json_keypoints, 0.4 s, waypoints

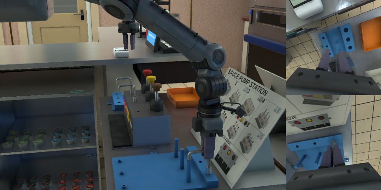R 541 -438 90, 0 0 -100, -1 -100 0, 9. L 416 385 275, 0 0 -100, 86 -51 0, 26. Base. Camera 217 -1286 561, 15 94 -31, 99 -16 -2
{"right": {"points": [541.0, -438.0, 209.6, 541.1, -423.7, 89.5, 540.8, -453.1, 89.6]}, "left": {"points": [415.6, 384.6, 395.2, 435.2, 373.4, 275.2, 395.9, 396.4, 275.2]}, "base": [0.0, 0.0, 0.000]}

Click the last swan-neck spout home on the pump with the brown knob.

{"right": {"points": [525.5, -407.9, 267.2, 525.7, -395.1, 147.2, 525.4, -421.7, 147.3]}, "left": {"points": [415.8, 384.2, 395.2, 435.4, 372.9, 275.2, 396.1, 395.9, 275.2]}}
